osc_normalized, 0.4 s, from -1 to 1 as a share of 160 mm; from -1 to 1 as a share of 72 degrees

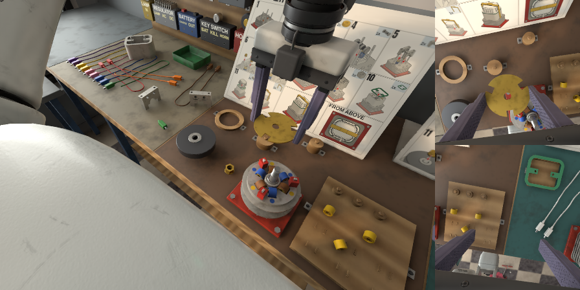R 362 -202 992, 0 0 -100, 0 -100 0, 128. L 421 127 977, -1 0 -100, -3 -100 0, 84. Base. Camera 130 47 1252, 50 39 -77, 61 -79 0

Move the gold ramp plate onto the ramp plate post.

[0.000, 0.000, 0.000, 0.000, 0.000, 0.000, -1.00, 0.251, 0.142, -0.424, -0.004, -0.002, 0.000, -0.14, 0.000, 0.000, 0.000]
